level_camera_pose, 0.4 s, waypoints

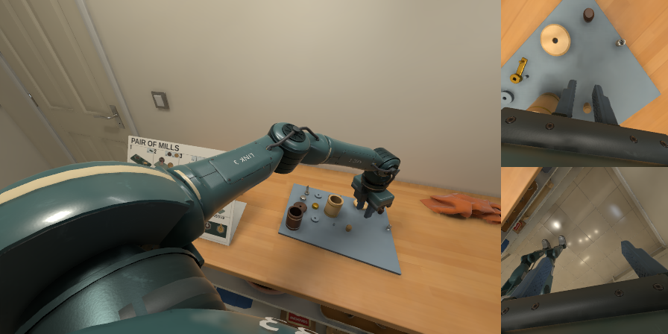R 636 188 -239, 0 100 0, 68 0 -73, 110. L 383 485 402, 17 98 4, 23 0 -97, 26. Base. Head 47 37. Camera 1442, 0 60 80, 100 0 0
R659547190500600500568500427110 L596621351517598504523500403026 B500500500 E500500

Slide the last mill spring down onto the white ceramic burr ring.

B505492500
